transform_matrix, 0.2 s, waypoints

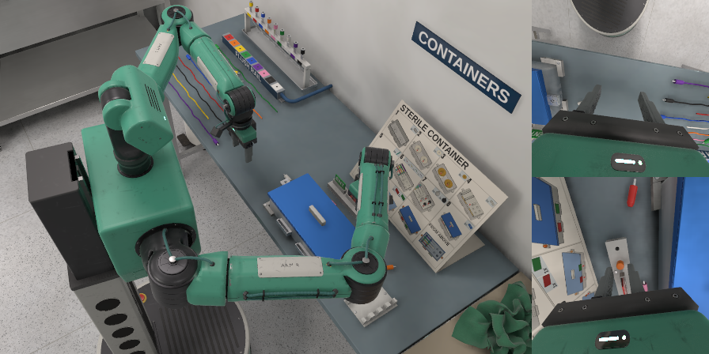R 660 -59 55, 1 0 -100, -98 -21 -1, 27. L 372 232 108, 0 0 -100, -21 98 0, 70. Base. Camera 82 -794 1274, 21 60 -77, 94 -34 0
right matrix: 0.207 -0.978 0.007 0.660 -0.978 -0.207 0.001 -0.059 0.000 -0.007 -1.000 0.055; gripper: 0.027
left matrix: -0.978 -0.207 -0.001 0.372 -0.207 0.978 0.001 0.232 0.001 0.001 -1.000 0.108; gripper: 0.070
base: 0.000 0.000 0.000

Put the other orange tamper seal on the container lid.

right matrix: 0.207 -0.978 0.007 0.660 -0.978 -0.207 0.002 -0.059 0.000 -0.008 -1.000 0.041
left matrix: -0.979 -0.206 0.000 0.372 -0.206 0.979 0.002 0.232 -0.001 0.002 -1.000 0.108
